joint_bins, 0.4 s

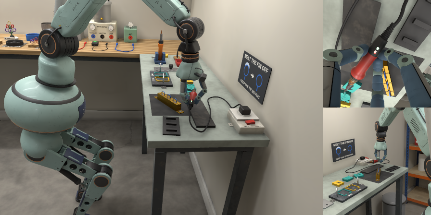R joints 31 26 89 8 51 160, 467 -283 71, 8 -4 -100, -96 26 -9, 9, tips 0 -24 146, 4 5 146, -6 5 141. Torso joints 154. Base. Camera 243 -1090 462, 13 88 -46, 99 -12 6

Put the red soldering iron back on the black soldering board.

137 131 135 137 124 155 41 128 128 128 128 128 128 128 128 128 128 128 128 128
